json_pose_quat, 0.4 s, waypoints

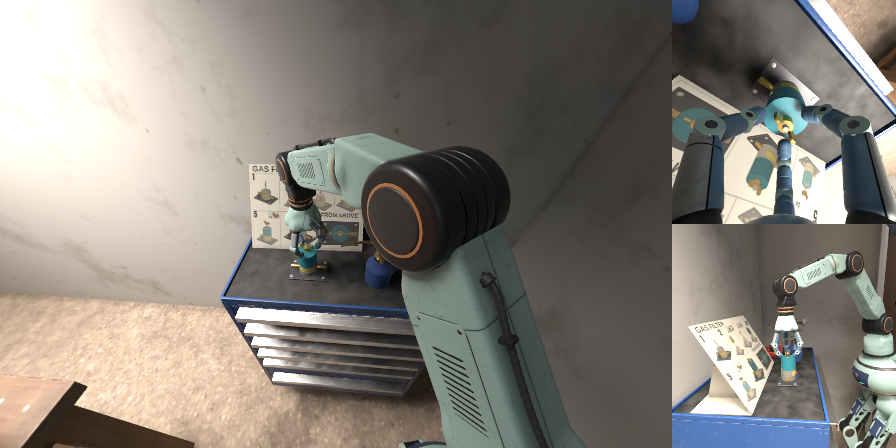R 523 195 114, 0 0 -100, 9 100 0, 45, tips 0 -31 146, 28 15 146, -25 15 146. Base. Camera 55 194 589, 75 -14 -65, -18 -98 0
{"arm": {"position": [0.523, 0.195, 0.114], "rotation": [0.000, 0.046, 0.999, 0.000], "gripper": 0.045, "thumb": [0.000, -0.031, 0.146], "index": [0.028, 0.015, 0.146], "middle": [-0.025, 0.015, 0.146]}, "base": [0.000, 0.000, 0.000]}

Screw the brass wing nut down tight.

{"arm": {"position": [0.529, 0.191, 0.117], "gripper": 0.044, "thumb": [0.000, -0.030, 0.146], "index": [0.027, 0.015, 0.147], "middle": [-0.026, 0.016, 0.146]}}
